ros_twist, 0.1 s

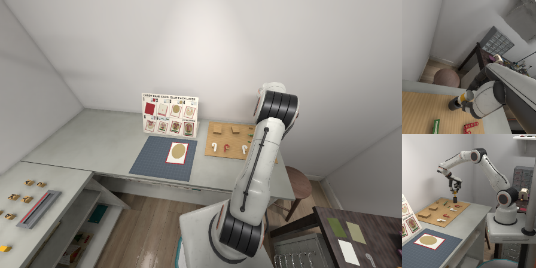R 472 -506 930, 0 1 -100, -77 -64 0, 11, tips 22 44 176, 22 90 178, 9 61 96, -14 57 85, -30 57 77. Base. Camera 19 131 1566, 66 -20 -73, -29 -96 0

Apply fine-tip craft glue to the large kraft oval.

twist: {linear: {x: 0.026, y: 0.104, z: 0.117}, angular: {x: 0.00, y: 0.00, z: 0.00}}
gripper: {position: 0.000}
thumb: {thumb_x: 0.000, thumb_y: 0.000, thumb_z: 0.000}
index: {index_x: 0.000, index_y: 0.000, index_z: 0.000}
middle: {middle_x: 0.001, middle_y: 0.000, middle_z: -0.019}
ring: {ring_x: 0.001, ring_y: 0.003, ring_z: -0.019}
little: {little_x: -0.002, little_y: 0.005, little_z: -0.015}
cmd_vel: {linear: {x: 0.000, y: 0.000}, angular: {z: 0.00}}
